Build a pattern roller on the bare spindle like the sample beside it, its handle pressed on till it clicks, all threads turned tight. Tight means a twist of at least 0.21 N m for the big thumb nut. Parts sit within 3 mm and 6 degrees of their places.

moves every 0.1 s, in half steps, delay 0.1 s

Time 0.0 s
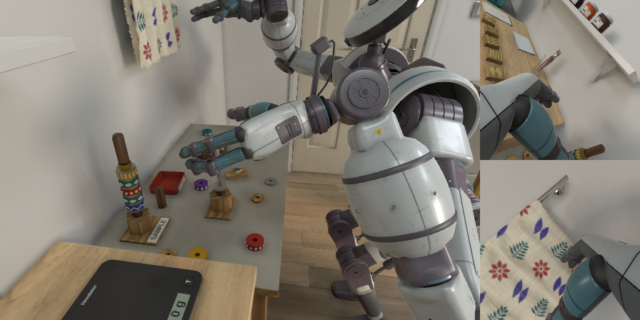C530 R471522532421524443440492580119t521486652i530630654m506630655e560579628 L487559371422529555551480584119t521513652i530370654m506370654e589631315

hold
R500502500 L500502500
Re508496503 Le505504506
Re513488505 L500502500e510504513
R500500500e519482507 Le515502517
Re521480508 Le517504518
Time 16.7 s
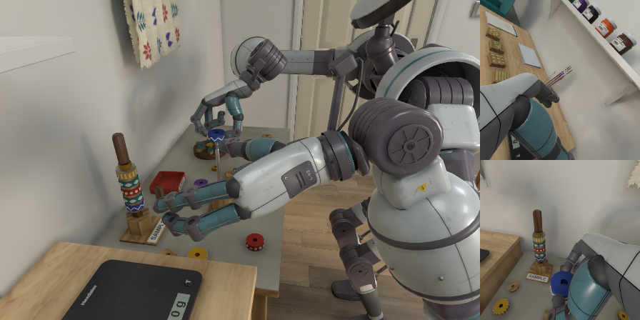C530 R483593431488589456403498524027t524526633i525590635m509555579e507569562 L485559336422529555551480584119t521514652i530370654m506370654e601637324

R500546500e503522505
R500550500e503526507
R500568500e505540506
R498582501e507546506
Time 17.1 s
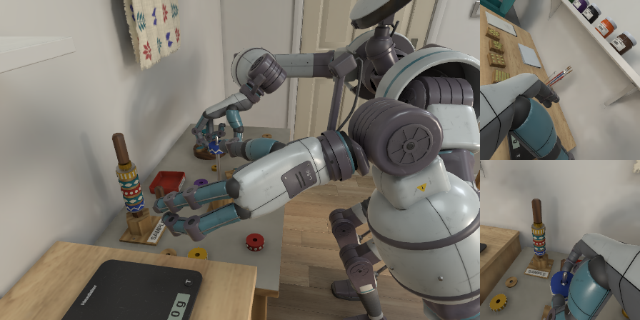C530 R483602431488589456403498524027t524526633i525590635m509555579e508575563 L485559336422529555551480584119t521514652i530370654m506370654e601637324

R499594503e510554506
R499596503e511556508
R501588502e512552506
R500574500e510542502
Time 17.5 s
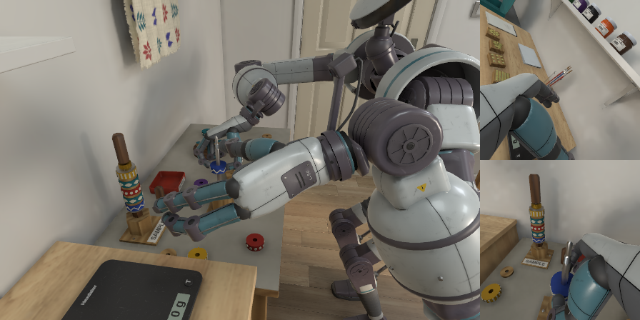C530 R482621431488589456403499524027t524526633i525590635m509555579e510586564 L485559336422529555551480584119t521514652i530370654m506370654e601637324

R502552499e507528501
R502536499
R500516500
hold
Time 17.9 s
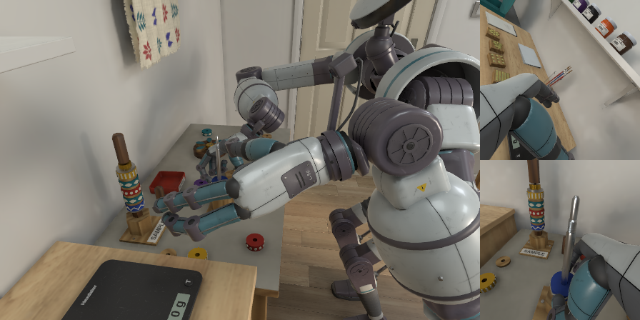C530 R483630431488589455403498524027t525526633i525590635m509555579e511590564 L485559336422529555551480584119t521514652i530370654m506370654e601637324

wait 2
R500504500t500504499i501495499
Rt499500500i500499500
R500502500t500499500i500501500
R501500502
R502494513t500499500
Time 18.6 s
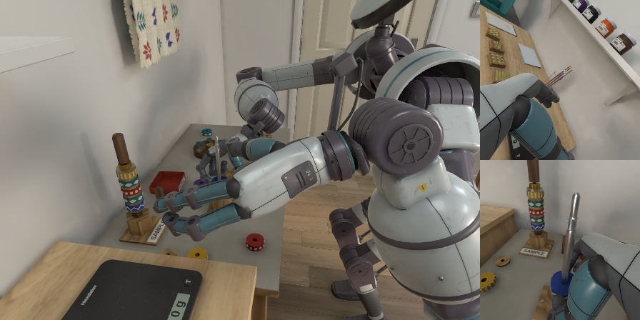C530 R483630431488589455403498524029t525525633i525592635m509555579e511590565 L485559336422529555551480584119t521514652i530370654m506370654e601637324

R504486527t500498501i500501501
R501466548500494500500t500495505i499503506e518474556
R491448562500488500500t500495506i498504507e525458577
R465432556500476500500t498498503i499502504m500499505e530444583
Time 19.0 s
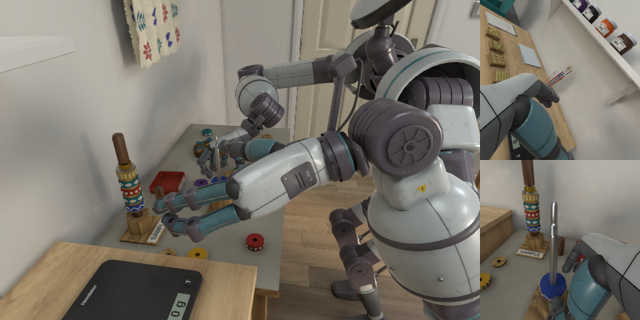C530 R482625440489589455402498521035t525520638i524595640m509555579e514585574 L485559336422529555551480584119t521514652i530370654m506370654e601637324

R442428541501468497500t498500501m500498509e528442573
R423424525501462497500m500498509e521442554
R419426516499460498500m500500508e515448537
R418428510500460500500m500501505e508454523
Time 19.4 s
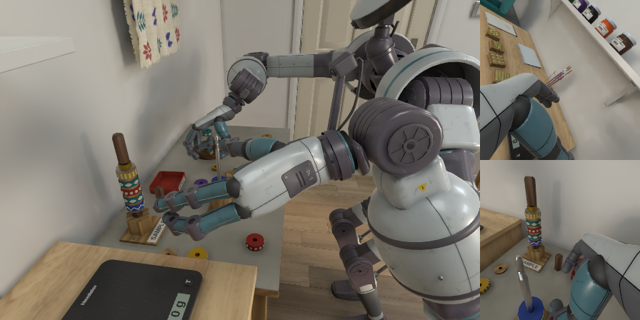C530 R470611446501589455400499496034t523520639i523596641m509553589e518574585 L485559336422529555551480584119t521514652i530370654m506370654e601637324

R422434504500460500500m500501504e500460504
R434452482500460500500e489474485
R452474459498460501500e478488464
R475502428498462501500e468504442
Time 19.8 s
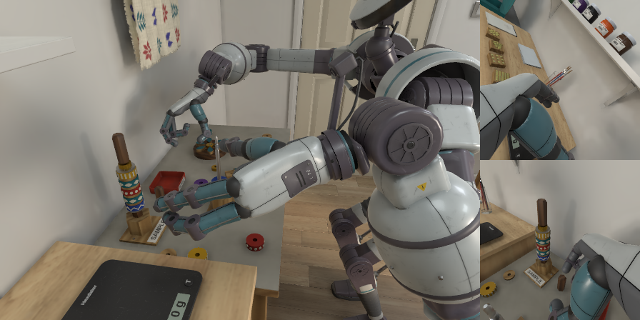C530 R458601443513590458405499469034t523520639i523596641m509554593e516568583 L485559336422529555551480584119t521514652i530370654m506370654e601637324

R492520409500462500500e464514429
R506536395500464500500e462526414
R510538394500466500500e464528411
R511540393498466501500e467530407
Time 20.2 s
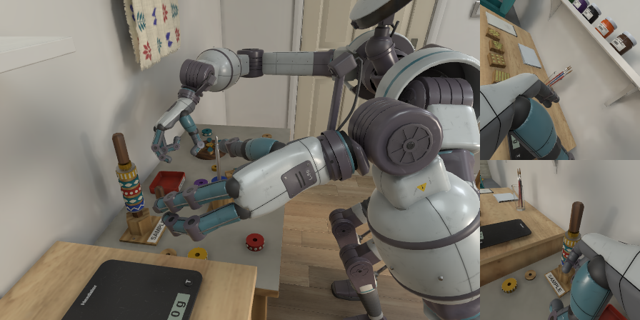C530 R458606424524590463416500446034t523520639i523596641m509554593e509572566 L485559336422529555551480584119t521514652i530370654m506370654e601637324

R510540394500466500500e471532401
R508542395500468500500e475534397
R502546397500474500500e480532397
R490560408e487534407
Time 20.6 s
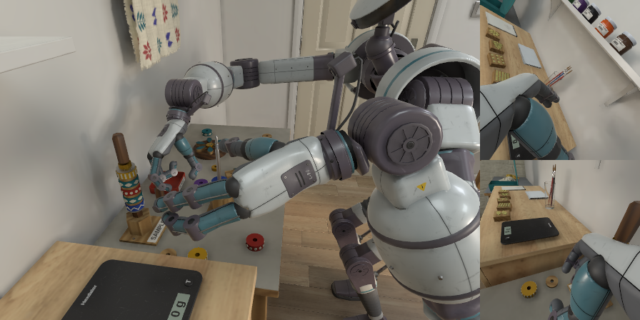C530 R460615403532590470430501428034t523520639i523596641m509554593e503578545 L485559336422530555551480584119t521514652i530370654m506370654e601637324

R473570420498500501500e492534418
R459578437498514501500
R454588453501522502500
R458588467501524502500
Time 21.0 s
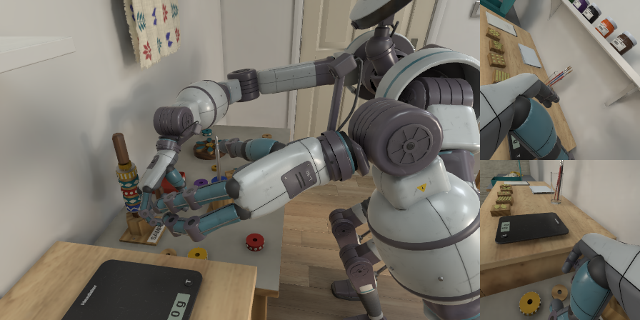C530 R453630389531590468427501432034t523520639i523596641m509554593e502585530 L485559336422529555551480584119t521514652i530370654m506370654e601637324

R469586477499520503500e506534471
R481568489e506526484
R492546497499506503500
R495524503
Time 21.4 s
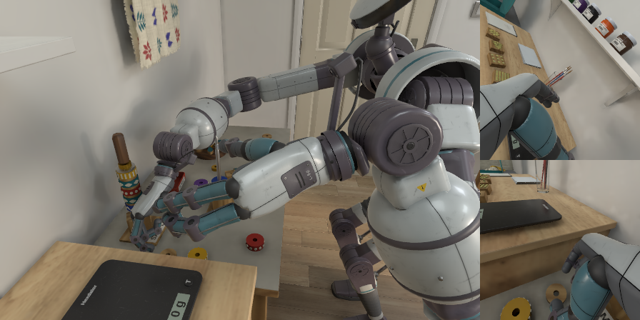C530 R449644385527590465421500438034t523520639i523596641m509554593e504591525 L485559336422529555551480584119t521514652i530370654m506370654e601637324

hold
hold
hold
R505508496
R508516489
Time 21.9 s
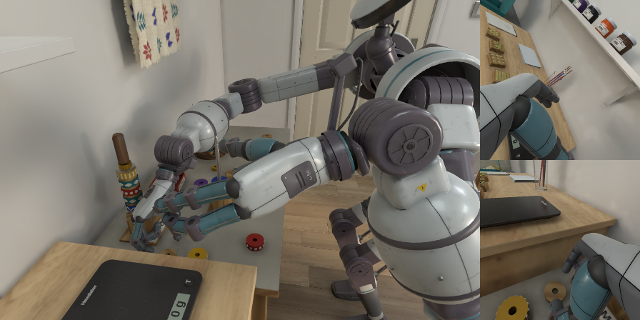C530 R449645385527590465421500439034t523520639i523596641m509554593e504592526 L485559336422529555551480584119t521514652i530370654m506370654e601637324

R511526486
R508528489
R506528493
R503522496
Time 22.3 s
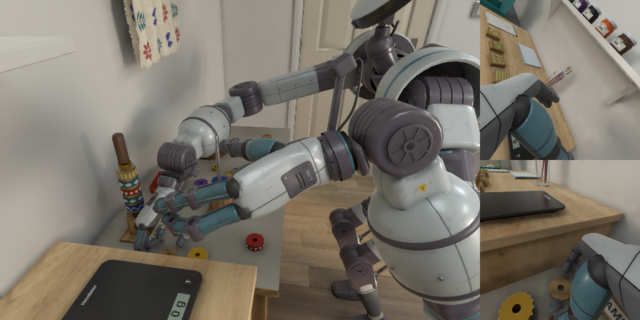C530 R451651383527590465421500439034t523520639i523596641m509554593e505595524 L485559336422529555551480584119t521514652i530370654m506370654e601637324

R502514499
hold
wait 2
R502506499t501502497i500498497
R502508499t501505495i501495495
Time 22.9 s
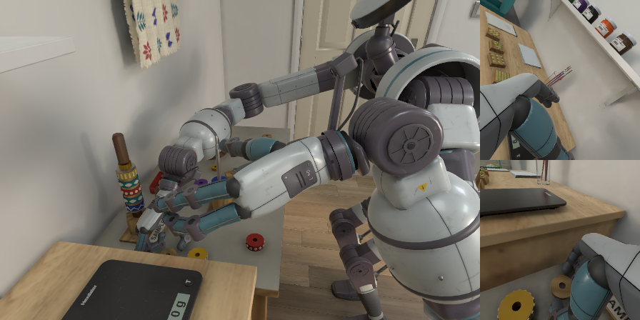C530 R451652383527590465421500439034t523520638i523596641m509554593e505596524 L485559336422529555551480584119t521514652i530370654m506370654e601637324

R502508499t501505495
R500504500t500504497i501496497
Ri500497499
R500500500t500502500i500496500
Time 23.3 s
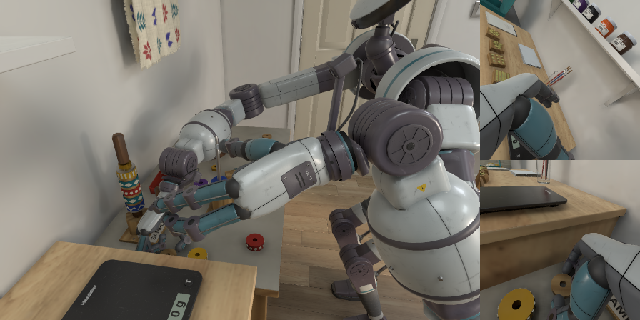C530 R451653383527590465421500439026t524526633i525590635m509554593e505596523 L485559336422529555551480584119t521514652i530370654m506370654e601637324

Ri500495500
Rt501504500i501495500
Rt500501500i500499500
R500498500t500502499i500499499m500500499
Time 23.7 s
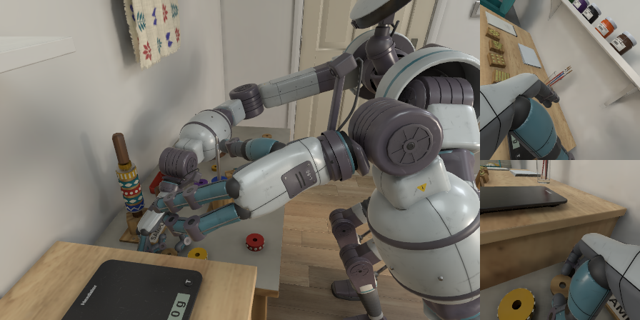C530 R451653383527590465421500439022t524527633i525586636m509554593e505596523 L485559336422529555551480584119t521514652i530370654m506370654e601637324

R500488500t500503499i500497499m500500497
R500476500m500499496e495482503
R502464504t500504499i501496499m500500496e493474508
R504454509t500504499i501495498m500500496
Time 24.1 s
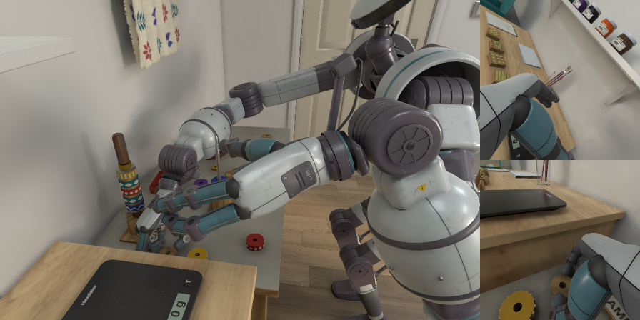C530 R451649383527590465421500439021t524528633i525586635m509554589e504593524 L485559336422529555551480584119t521514652i530370654m506370654e601637324

R509440524t500503499m500500496
R513424538500498500500i500496499m500500496
R517412550m500500496e493456556
R520404552499496498500t500504499i501495499e494448558
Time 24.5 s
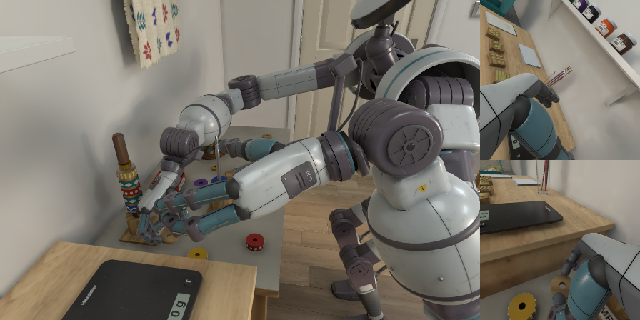C530 R453635390526590465421499439021t524529634i525586636m509554584e503587533 L485559336422529555551480584119t521514652i530370654m506370654e601637324

R522402556501496497500i501494498m500501497e498446561
R522400556501496497500t500505498m500501497e501450559
R523400558502496499500t500506498i501493497e503448558
R523400558500496500500i501492497m500501498e505450557
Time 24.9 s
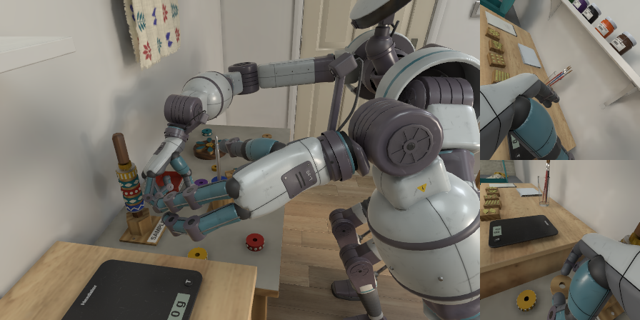C530 R458616401527590466422500437021t524529634i525586636m509555580e503576545 L485559336422529555551480584119t521514652i530370654m506370654e601637324

R520398557499496498500t500507498e507452552
R522400556501496497500e510450553
R526402556e512450554
R536408558502502499500e516452557
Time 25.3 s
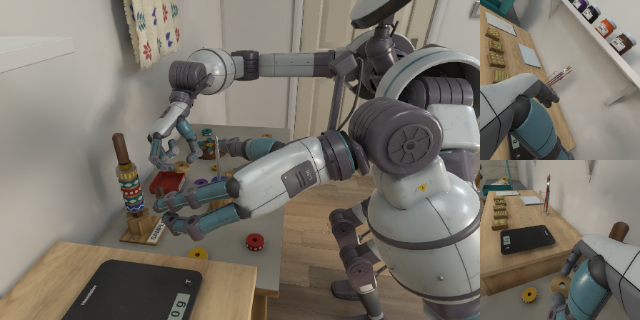C530 R462596412528590467423500436022t524529634i525586636m509556579e505566556 L485559336422529555551480584119t521514652i530370654m506370654e601637324

R555422560499510498500e522454565
R573444561499518498500e528454573
R580474562499520498500
R577496559502518499500
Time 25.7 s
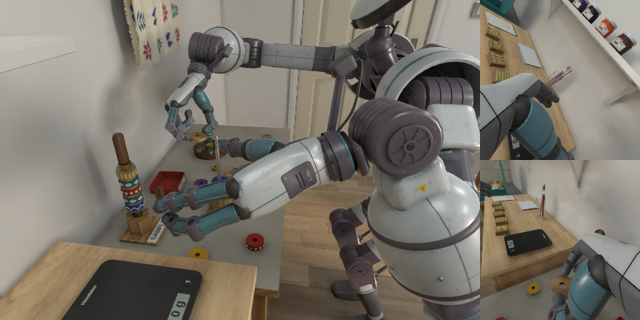C530 R475584424524590463417499444022t524529634i525586636m509556579e510558570 L485558336422529555551480584119t521514652i530370654m506370654e601637324

R555514547
R531516534
R512512516
R503504505499500498500t500505498i501494498m500500499
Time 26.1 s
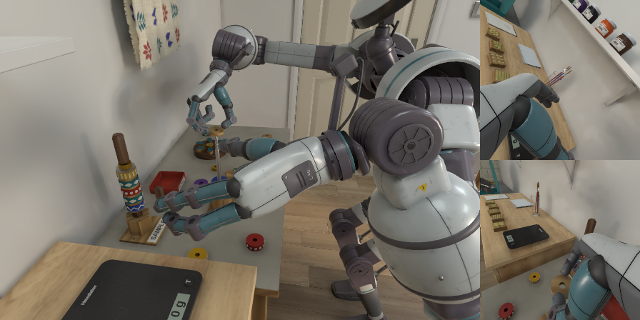C530 R483586432523590463415500448022t524529634i525586636m509556579e514559579 L485559336422529555551480584119t521514652i530370654m506370654e601637324

Rt500503499i501496499
Rm500499501
Rt500503498m500499502
R500502500m500499503
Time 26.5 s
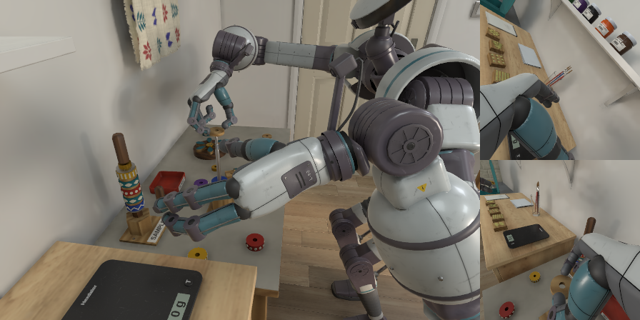C530 R483586432523590462415500448021t524529634i526586636m509555580e514559579 L485559336422529555551480584119t521514652i530370654m506370654e601637324

R500508500496500497500
R500518500
R498528501496500497500
R498536501497500499500
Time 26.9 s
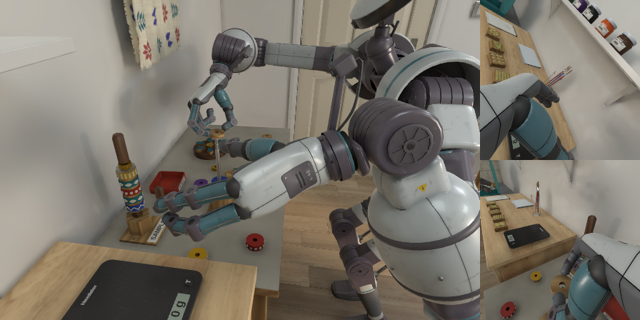C530 R483589432524589461415500448021t524529633i526586636m509555581e514562580 L485559336422529555551480584119t521514652i530370654m506370654e601637324

R498542501e503522507
R500544500e503520505
R500544500e503520505
R500550500
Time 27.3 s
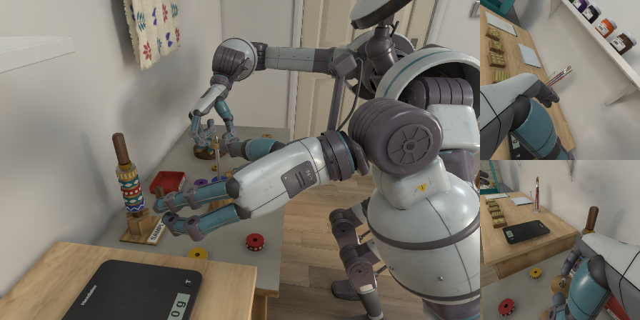C530 R483598432525588460415500448021t524529633i526586636m509555581e515567581 L485559336422529555551480584119t521514652i530370654m506370654e601637324

R501562502
R501578502
R500588500e506548504
R500588500e506546499
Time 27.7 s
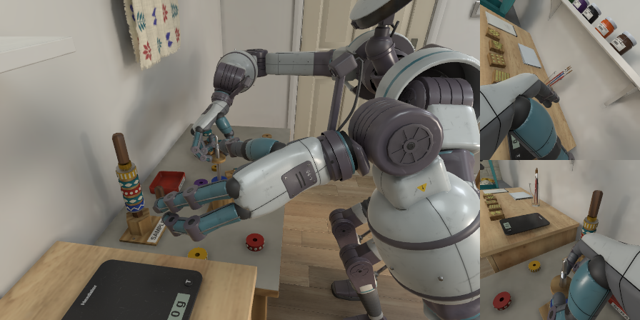C530 R483612432525588460415500448021t524529633i526586636m509555581e516575581 L485559336422529555551480584119t521514652i530370654m506370654e601637324

R500580500e506544499
R500562500e505534502
R500544500
R500522500
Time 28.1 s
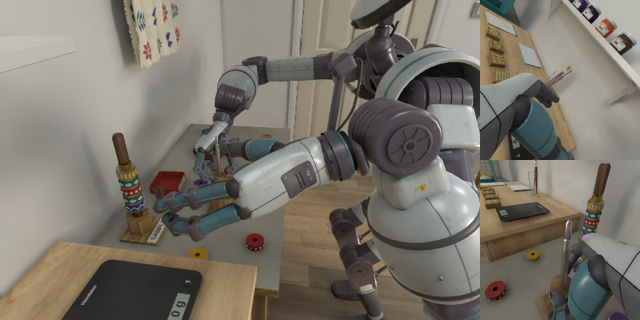C530 R483625432525588460415500448021t524529633i526586636m509555581e517582581 L485559336422529555551480584119t521514652i530370654m506370654e601637324

hold
Ri500495498
Rt500503499i500494498m500501499
R500504500t500504499m500501498
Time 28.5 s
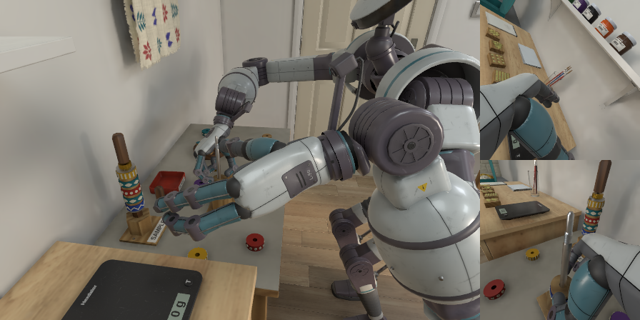C530 R483626432524588460415500448021t524529633i525586635m509555581e517583581 L485559336422529555551480584119t521514652i530370654m506370654e601637324

Rt500505498i501492497
Rt500506498 L499500503
Rt500507498m500500499 L495496509498504501500
L490492520496506500500
L486488531494510501500
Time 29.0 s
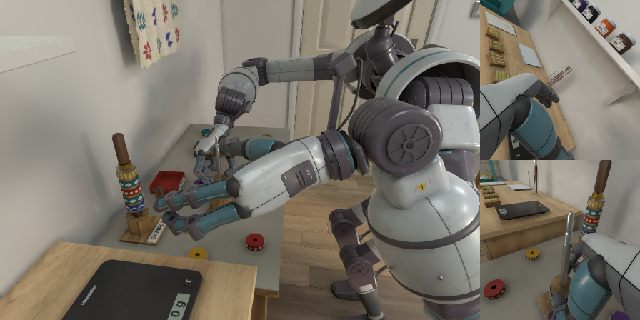C530 R483626432524588460415500448022t524529634i525586635m509556579e517583581 L485558337422530556552481583119t521514652i530370654m506370654e600636323

L482484542491514500500e481480489
L479482554487516502500e473478490
L477480564486520502500e470472488
L477480573483522501500e468468484
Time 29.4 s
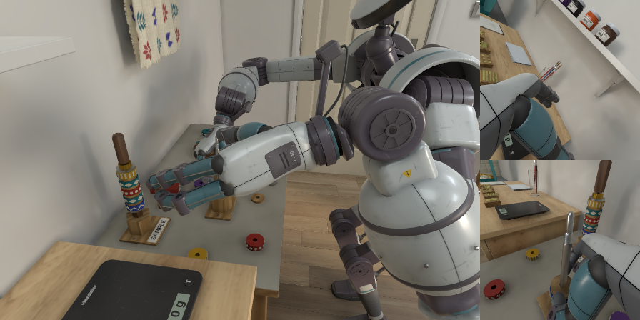C530 R483626432524588460415500448022t524529634i525586635m509556579e517583581 L481555347428533560560487579119t521514652i530370654m506370654e596632321

L477478577483524501500e465460481
L480476585480526500500e464456480
L483478590478528501500e464450480
L486480593476530500500e466446479
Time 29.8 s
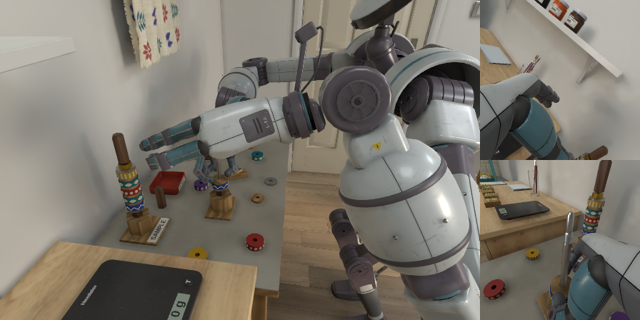C530 R483626432524588460415500448022t525529634i525586635m509556579e517583581 L478551363438542567573497569119t521514652i530370654m506370654e589622316

L489486594474532501500e467442478
L493490594474532501500e470438479
L499496591471532500500e474434477
L503500585471530498500e476430478
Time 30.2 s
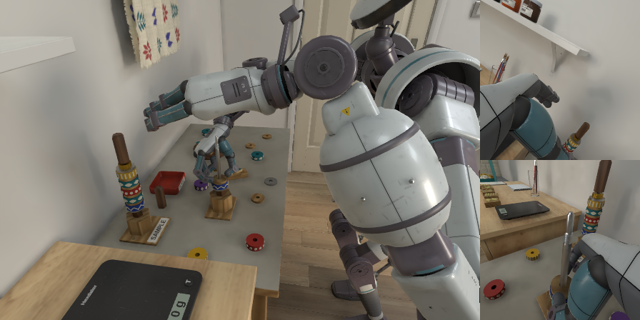C530 R483626432524588460415500448022t525529634i525586635m509556579e517583581 L476549382453554570585508552119t521514652i530370654m506370654e583610312

L505506577471530498500e484428476
L510512568472528498500e492428477
L513518560474528497500e497428479
L515520550473526495500e501428479
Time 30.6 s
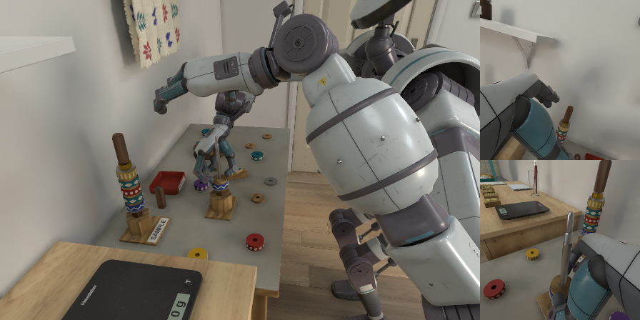C530 R483626432524588460415500448022t525529634i525586635m509556579e517583581 L478551397467569564594515531119t521514652i530370654m506370654e580594307

L517526541473524495500e508430481
L520528528475522494500e516430482
L522532518479520492500e523434483
L521532508481518492500e531436481
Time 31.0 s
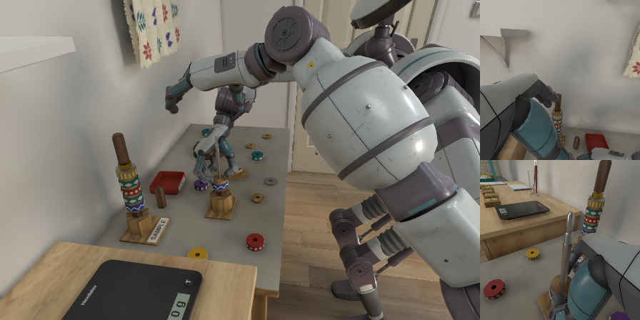C530 R483626432524588460415500448022t525529634i525586635m509556579e517583581 L483557404480581555598516513119t521514652i530370654m506370654e582581303

L522534500481516492500e533436485
L521534492483514492500e536442487
L523532487486512493500e542452487
L523532483489510492500e541456489
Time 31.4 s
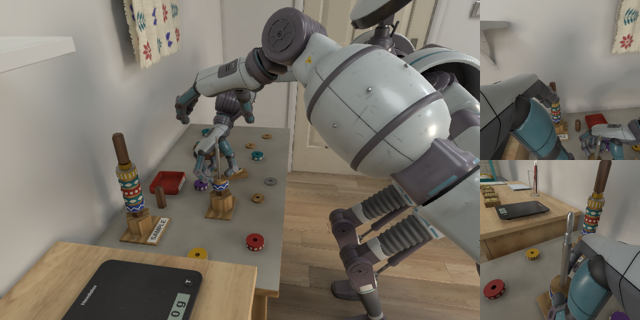C530 R483626432524588460415500448022t525529634i525586635m509556579e517583581 L487564404490588546599511501119t521514652i530370654m506370654e589569301

L524528480489508492500e540462490
L520526477492506493500e540466490
L520526477492506493500e539472495
L520524477495506494500e538476495
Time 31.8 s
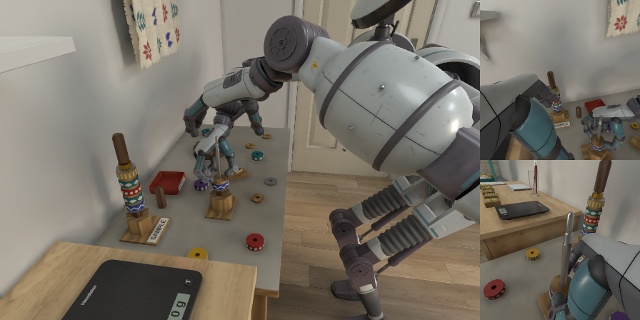C530 R483626432524588460415500448022t525529634i525586635m509556579e517583581 L492570400497592540600506495119t521514652i530370654m506370654e598562299

L518522478497504493500e536478496
L517522481497502495500e531484494
R500504500 L514516482498502496500e525488497
L511512486498502496500e521492497
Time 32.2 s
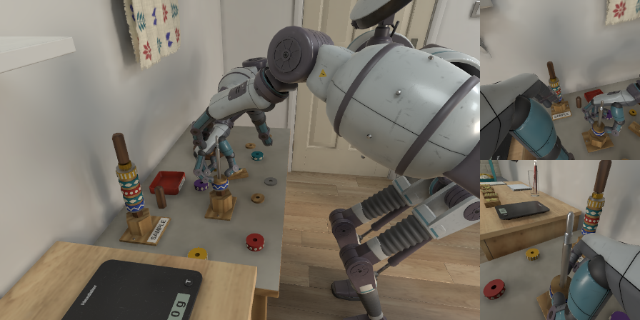C530 R483626432524588460415500448022t525529634i525586635m509556579e517583581 L496574396501593537600502492119t521514652i530370654m506370654e605559298

L507508488e516494497
L506508490e513496498
hold
L503502496
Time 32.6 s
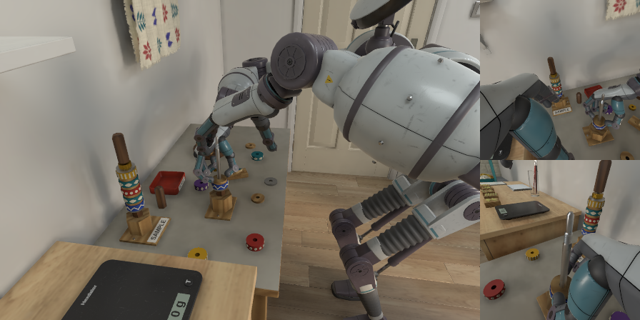C530 R483626432524588460415500448022t525529634i525586635m509556579e517583581 L498576393503593537600500491119t521514652i530370654m506370654e608558298

hold
hold
Rt498507497i501492498
hold
